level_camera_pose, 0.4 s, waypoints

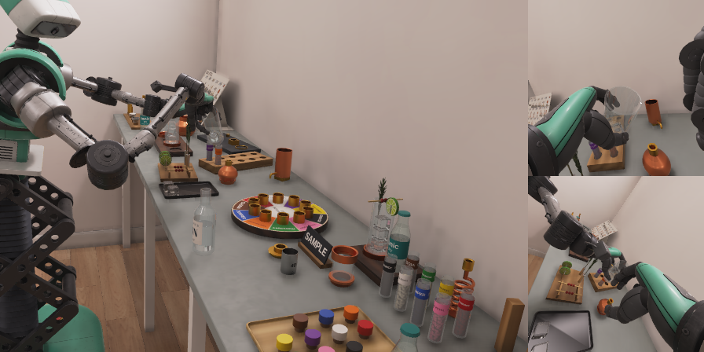R -193 325 1544, 1 91 41, 9 -41 91, 40, tips 15 20 125, 24 74 126, 6 74 125, -10 40 66, -21 39 59. L -156 368 1707, 70 70 16, -45 60 -66, 53, tips 15 -14 125, 24 -81 125, 6 -82 125, -10 -43 56, -22 -42 51. Base. Camera 568, 2 30 95, 100 -7 0
R452581636501591541509459591040t500500500i500500500m500500500r500500500l500500500 L461592677570570516455560434053t500500500i500500500m500500500r500500500l500500500 B500500500

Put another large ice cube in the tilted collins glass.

R442607625498599513475487596040 L461592677570570516455560434038t502469493i499514498m501515497
